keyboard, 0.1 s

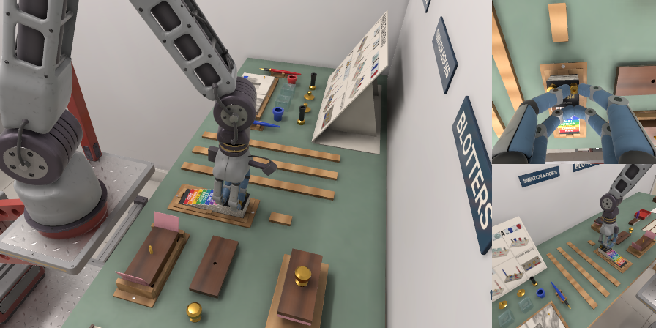R -33 594 577, -6 100 2, -31 1 -95, 8, tips 18 -11 146, 18 13 146, -18 5 143, -18 -6 143. Base. Camera 1498, 0 65 76, 100 0 0

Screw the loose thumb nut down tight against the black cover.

> d1 w2 e7 x8
